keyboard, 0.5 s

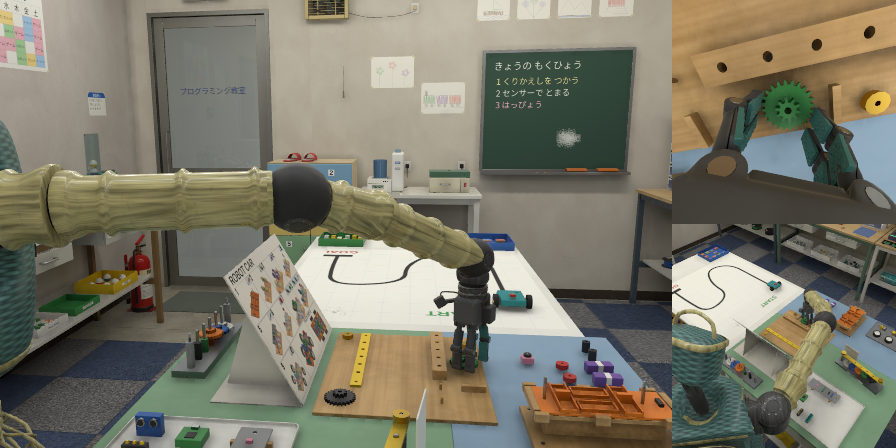R 296 537 1226, 0 100 0, 59 0 81, 62. Base. Camera 1309, 0 18 98, 100 1 0

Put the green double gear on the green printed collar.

> a53 r89 w6 e2 x10
